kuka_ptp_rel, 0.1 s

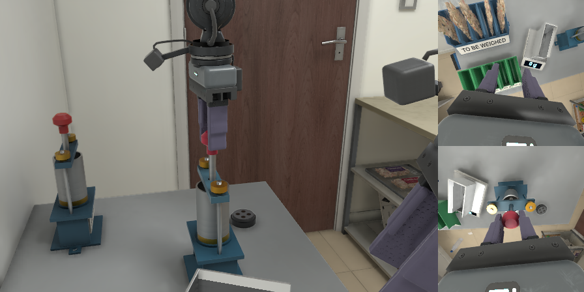R joints 94 10 -113 90 -68 4 -17, 464 -26 267, 0 0 -100, 13 -99 0, 34. L joints 49 91 -73 128 -42 -17 -88, 392 370 284, 41 -19 -89, -42 -91 0, 50. Torso joints 557. Camera 588 614 496, -19 -92 -35, -98 21 -1

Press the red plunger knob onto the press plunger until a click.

R: PTP_REL {A1 -0.13, A2 -0.03, A3 -0.05, A4 -0.10, A5 0.07, A6 -0.09, A7 -0.06}
R: GRIP(0.0)
